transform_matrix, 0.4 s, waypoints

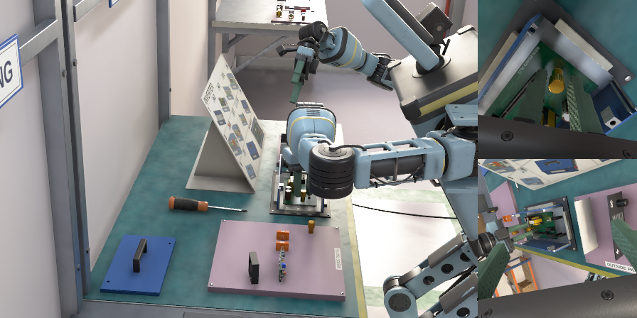R 461 -304 178, 24 72 -65, 0 -67 -74, 110. L 426 76 32, 0 0 -100, 90 44 0, 23. Base. Camera 482 1750 877, 6 -91 -41, -100 -8 3
right matrix: 0.972 0.002 0.235 0.461 -0.173 -0.669 0.723 -0.304 0.159 -0.744 -0.649 0.178; gripper: 0.110
left matrix: -0.443 0.897 0.003 0.426 0.897 0.443 -0.004 0.076 -0.005 0.001 -1.000 0.032; gripper: 0.023
base: 0.000 0.000 0.000

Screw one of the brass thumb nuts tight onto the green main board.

right matrix: 0.972 0.007 0.236 0.461 -0.171 -0.670 0.722 -0.304 0.163 -0.742 -0.650 0.178
left matrix: -0.963 0.271 0.005 0.427 0.271 0.963 0.000 0.077 -0.005 0.001 -1.000 0.033
base: 0.001 0.001 0.000
